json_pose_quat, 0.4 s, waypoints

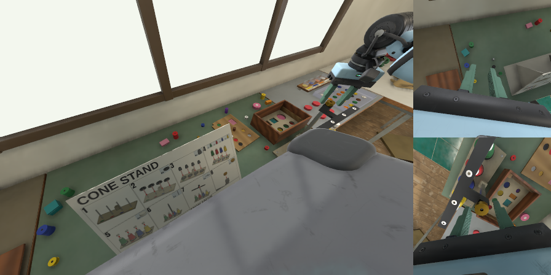R 294 -650 1061, 1 -1 -100, 70 72 0, 46. L 416 347 1124, 46 -21 -86, -43 -90 0, 26. Base. Head -30 50. Camera 154 -39 1361, 56 -32 -77, -50 -87 0
{"right": {"position": [0.294, -0.650, 1.061], "rotation": [0.008, 0.376, 0.927, -0.003], "gripper": 0.046}, "left": {"position": [0.416, 0.347, 1.124], "rotation": [0.056, 0.941, -0.211, 0.257], "gripper": 0.026}, "base": [0.000, 0.000, 0.000], "head": [-0.525, 0.873]}

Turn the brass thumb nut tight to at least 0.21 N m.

{"right": {"gripper": 0.000}}
